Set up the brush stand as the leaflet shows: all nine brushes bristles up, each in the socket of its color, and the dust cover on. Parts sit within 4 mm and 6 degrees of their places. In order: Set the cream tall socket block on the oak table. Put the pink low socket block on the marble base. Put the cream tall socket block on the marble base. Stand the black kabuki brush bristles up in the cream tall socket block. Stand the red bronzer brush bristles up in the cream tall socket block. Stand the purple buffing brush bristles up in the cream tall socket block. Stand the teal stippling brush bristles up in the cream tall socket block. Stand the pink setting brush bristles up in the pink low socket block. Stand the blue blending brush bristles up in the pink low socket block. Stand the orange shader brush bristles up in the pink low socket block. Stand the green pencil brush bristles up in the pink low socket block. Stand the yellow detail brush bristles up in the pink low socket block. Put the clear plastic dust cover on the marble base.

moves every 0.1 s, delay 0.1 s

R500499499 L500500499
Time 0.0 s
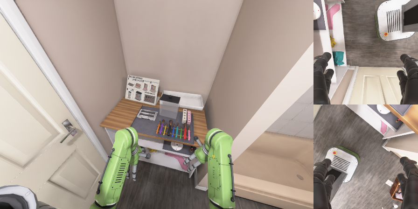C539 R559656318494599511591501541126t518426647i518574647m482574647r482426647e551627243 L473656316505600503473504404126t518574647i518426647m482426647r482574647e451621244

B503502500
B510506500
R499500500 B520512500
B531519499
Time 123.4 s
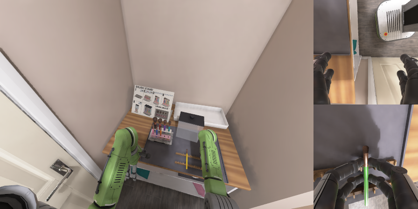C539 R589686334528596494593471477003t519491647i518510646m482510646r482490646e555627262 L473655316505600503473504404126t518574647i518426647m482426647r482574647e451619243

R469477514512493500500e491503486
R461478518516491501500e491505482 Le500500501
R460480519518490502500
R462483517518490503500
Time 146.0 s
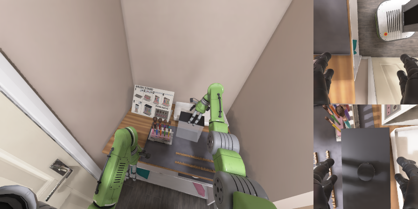C539 R567640389471595511534500594120t519432647i518568647m482568647r482432647e568601310 L473654315505600503473504404126t518574647i518426647m482426647r482574647e451618243

R500516499
R500515498
R500508499
hold
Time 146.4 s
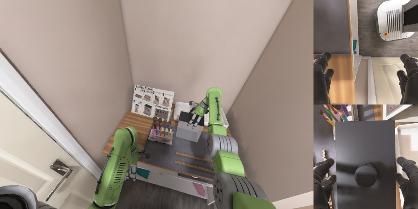C539 R567646389470595511534500594120t519432647i518568647m482568647r482432647e567604309 L473654315505600503473504404126t518574647i518426647m482426647r482574647e451618243

R499499499
R499499498
Rt500503500i500498500m500497500r500502500
Rt500505500i500496500m500495500r500504500
Ri500496500m500495500r500504500
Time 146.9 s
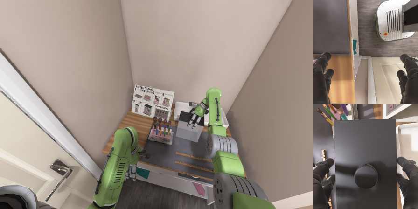C539 R567646389471595511534500594117t519433647i518567647m482566647r482433647e567604309 L473654315505600503473504404126t518574647i518426647m482426647r482574647e451618243

Rt500503500i500496500m500495500r500504500
Rt500502500i500496500m500495500r500504500
Rt500502500i500496500m500495500r500504500
Rt500502500i500496500m500495500r500504500
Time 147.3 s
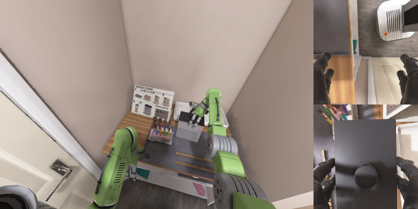C539 R567646389471595511534500594107t519438647i518561647m482560647r482439647e567604309 L473654315505600503473504404126t518574647i518426647m482426647r482574647e451618243

Rt500503500i500496500m500500501r500504500
Rt500503500i500496500m500501500r500504500
Rt500503500i500501500r500499500
Ri500494501m500493501r500505501
Rt500509501i500482501m500481501r500516501
Rt500517501i500470500m500471500r500528500
Rt500519501i500470500m500471500r500529500
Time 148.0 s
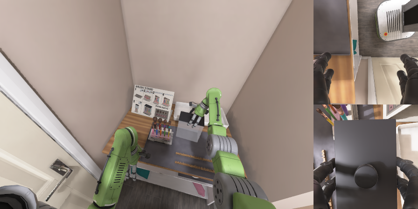C539 R567646389471595511534500594100t519442647i518558647m482558647r482442647e567604309 L473654315505600503473504404126t518574647i518426647m482426647r482574647e451618243

R499498498
R499491498
R498483499
R494469502
R488459505
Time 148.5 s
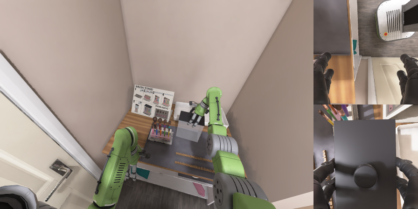C539 R567643389471595511534500594100t519442647i518558647m482558647r482442647e567601309 L473654315505600503473504404126t518574647i518426647m482426647r482574647e451618243

R481452509500501499500
R476452512500502499500
R474452514501503499500
R474452513
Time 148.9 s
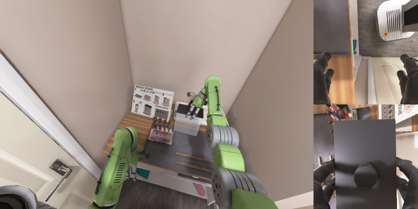C539 R559625394472595511536500593100t519442647i518558647m482558647r482442647e563586314 L473654315505600503473504404126t518574647i518426647m482426647r482574647e451618243

R474452511501502500500
R472453509
R469454505501500501500
R466456500e484475508 Le500499502
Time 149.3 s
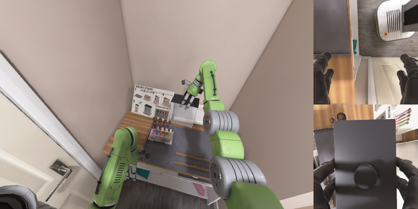C539 R548606399472595512538499593100t519442647i518558647m482558647r482442647e557569318 L473654315505600503473504404126t518574647i518426647m482426647r482574647e451618243

R461462493501498500500
R457471487500497500500
R455482480500495501500
R454492475500494501500e478499486 Le500499502
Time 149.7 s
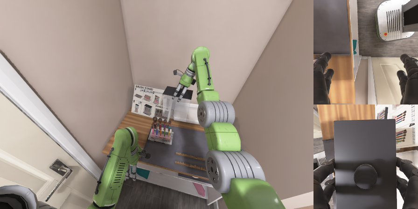C539 R532592396471595512535499594100t519442647i518558647m482558647r482442647e549565317 L473654315505600503473504404126t518574647i518426647m482426647r482574647e451618242

R457502472499494501500
R461507473499494500500
R471507478499495500500
R480504485
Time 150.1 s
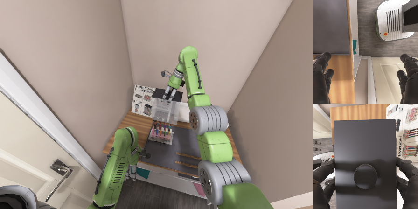C539 R515594387470595510527499596100t519442647i518557647m482558647r482442647e541568311 L473654315505600503473504404126t518574647i518426647m482426647r482574647e451618243

R490501492
hold
hold
hold
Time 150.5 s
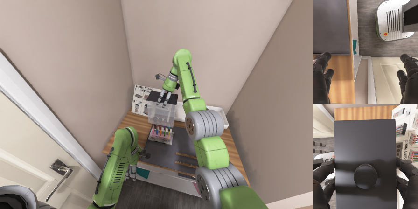C539 R511595384470595509526499597100t519442647i518558647m482558647r482442647e540569310 L473654315505600503473504404126t518574647i518426647m482426647r482574647e451618243

hold
hold
R501498497
hold
